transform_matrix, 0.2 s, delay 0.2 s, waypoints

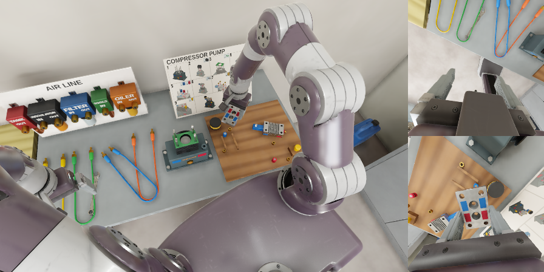R 446 -286 147, 0 -1 -100, 87 49 -1, 57. L 352 316 321, 0 0 -100, 0 -100 0, 94. Base. Camera 63 97 906, 41 -25 -88, -52 -85 0
right matrix: -0.492 0.871 -0.003 0.446 0.871 0.492 -0.011 -0.286 -0.008 -0.008 -1.000 0.147; gripper: 0.057
left matrix: 1.000 0.000 -0.003 0.352 0.000 -1.000 0.000 0.316 -0.003 0.000 -1.000 0.321; gripper: 0.094
base: 0.000 0.000 0.000

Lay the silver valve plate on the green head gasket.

right matrix: -0.203 0.979 -0.004 0.440 0.979 0.203 -0.006 -0.214 -0.005 -0.005 -1.000 0.213; gripper: 0.047
left matrix: 1.000 0.000 -0.001 0.352 0.000 -1.000 -0.001 0.316 -0.001 0.001 -1.000 0.321
base: 0.000 0.000 0.001
